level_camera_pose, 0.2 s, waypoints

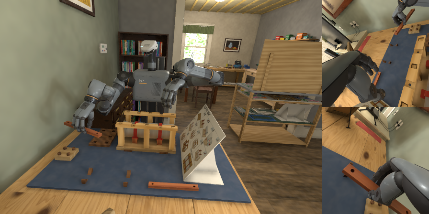R -361 398 714, -9 100 3, -32 0 -95, 18, tips 17 28 124, 25 62 125, 6 62 125, -14 61 121. L 58 266 790, 0 100 0, 64 0 76, 47, tips 17 -14 123, 26 -78 125, 6 -79 125, -15 -79 121. Base. Camera 1322, 2 34 94, 100 -5 0
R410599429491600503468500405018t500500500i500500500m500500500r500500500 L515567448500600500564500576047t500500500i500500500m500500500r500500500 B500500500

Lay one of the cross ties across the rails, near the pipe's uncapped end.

R414598432490599502493501400003t504533487i499482493m500490496r500495498
